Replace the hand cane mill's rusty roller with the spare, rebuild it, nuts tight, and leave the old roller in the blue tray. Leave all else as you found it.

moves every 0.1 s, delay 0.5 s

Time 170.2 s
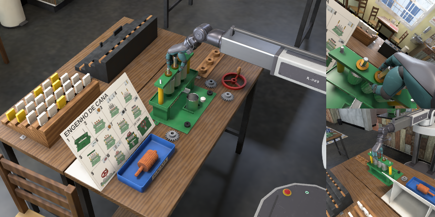C544 R513772596494599490413500549040t515518622i521573623m504573623r487573620l472569608e563723577

Rt500499500i500501500m500501500r500501500
Rl500501500
Ri500501500m500501500r500501500l500502500
R500498501t500499500m500501500r500501500l500502500
R500491501t500498500i500503500m500503500r500503500l500504500
R501483501t500495500i500506500m500506500r500506500l500508499
R501481501t500494500i500509500m500508500r500509500l500510499
R500483501t500495500m500507499r500508500l500509498
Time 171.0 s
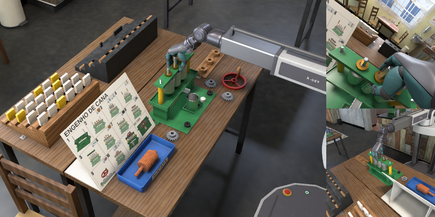C544 R513772596494599490413500549044t515516622i521576623m504575623r487574620l472570608e563723577

R499490500t500498500l500508498
hold
R500500501
hold
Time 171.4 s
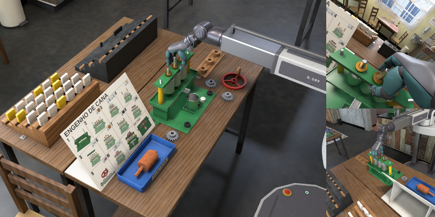C544 R513767596494599490413500549052t515513622i521580623m504580624r487579620l472576607e563718577

Rl500501500
hold
hold
hold
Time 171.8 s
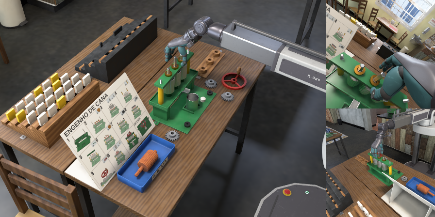C544 R513764596495599490413500549061t515509622i521585623m504585623r487585620l472585605e563716577

R499500501
hold
R500500501
hold
Ri500501500
Rt500496501i501506500m501503501r500495499l500499500
Rt500489501i502512498m501510501r501478494l502486502
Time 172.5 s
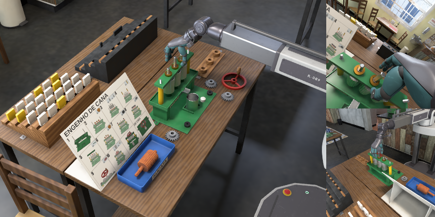C544 R513764596494599490413500549061t515509622i521585623m504585623r487585620l472586605e563716577

Rt500484501i503515497m502516501r502460480l505467496
Rt500485499i502513496m502516499r503456469l507455479
Ri501507498r503470470l507462466
Rm501505499r501485478l504479472
Rr501495488l503494487
Rl502498494
